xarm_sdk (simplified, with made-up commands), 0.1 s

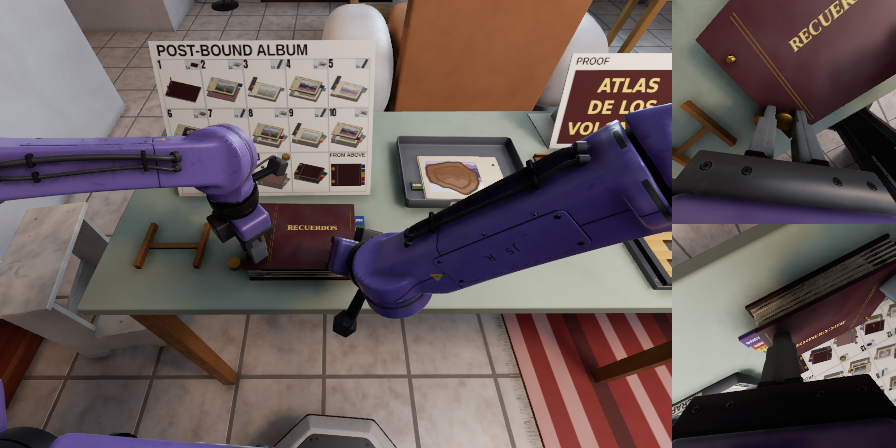R 422 10 63, 59 27 -76, -2 95 32, 0. L 420 171 60, 0 0 -100, -70 -72 0, 23. Base. Head 4 53. Camera 123 5 545, 60 4 -80, 7 -100 0
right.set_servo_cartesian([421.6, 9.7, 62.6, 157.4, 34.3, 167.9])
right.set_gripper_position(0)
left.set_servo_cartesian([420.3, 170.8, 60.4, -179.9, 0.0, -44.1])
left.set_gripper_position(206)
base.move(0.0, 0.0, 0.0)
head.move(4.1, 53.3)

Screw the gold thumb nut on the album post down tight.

right.set_servo_cartesian([421.9, 9.5, 59.6, 157.6, 34.1, 168.0])
right.set_gripper_position(2)
left.set_servo_cartesian([420.5, 171.2, 60.5, -179.9, 0.0, -44.9])
left.set_gripper_position(114)
head.move(4.1, 53.2)
